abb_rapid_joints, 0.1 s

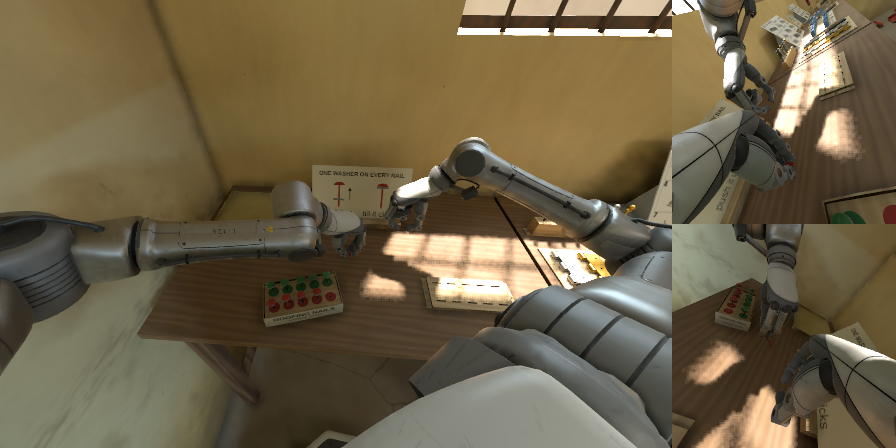R joints -18 72 23 125 99 -71 -21, 419 -467 918, -8 8 -99, 72 70 0, 5, tips 17 36 122, 19 66 124, 7 47 80, -11 44 71. L joints 89 8 -88 97 67 -36 19, 452 -316 894, 6 -9 -99, 11 99 -8, 2, tips 17 -41 134, 25 -61 135, 7 -58 135, -11 -46 60. Torso joints 682. Base. Head -34 43. Camera 123 -51 1386, 60 -41 -68, -57 -82 0
T_ROB_R: MoveAbsJ [-17.8,72.5,23.4,125.0,98.5,-70.9,-20.7], vmax, fine, tool0;
T_ROB_R: g_MoveTo 4.9;
T_ROB_R: Set_thumb [17.2,35.5,122.4];
T_ROB_R: Set_index [18.6,66.2,124.0];
T_ROB_R: Set_middle [7.2,46.9,79.8];
T_ROB_R: Set_ring [-10.7,43.5,71.4];
T_ROB_L: MoveAbsJ [88.6,8.2,-88.0,96.7,67.3,-35.8,19.0], vmax, fine, tool0;
T_ROB_L: g_MoveTo 2.4;
T_ROB_L: Set_thumb [17.0,-40.9,134.2];
T_ROB_L: Set_index [25.1,-60.9,135.3];
T_ROB_L: Set_middle [7.2,-58.2,135.4];
T_ROB_L: Set_ring [-11.1,-46.3,60.0];
Set_torso [682.4];
Set_base [0.0,0.0,0.0];
Set_head [-34.5,43.0];

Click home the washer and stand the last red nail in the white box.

T_ROB_R: g_MoveTo 5.0;
T_ROB_R: Set_thumb [17.1,35.4,122.4];
T_ROB_R: Set_middle [7.2,47.1,79.5];
T_ROB_R: Set_ring [-10.7,43.5,71.5];
T_ROB_L: MoveAbsJ [91.8,11.2,-86.9,97.3,86.6,-32.3,-8.2], vmax, fine, tool0;
T_ROB_L: g_MoveTo 0.4;
T_ROB_L: Set_thumb [17.0,-55.4,129.0];
T_ROB_L: Set_index [24.3,-53.6,132.1];
T_ROB_L: Set_middle [5.7,-50.2,131.5];
T_ROB_L: Set_ring [-11.1,-45.5,60.6];
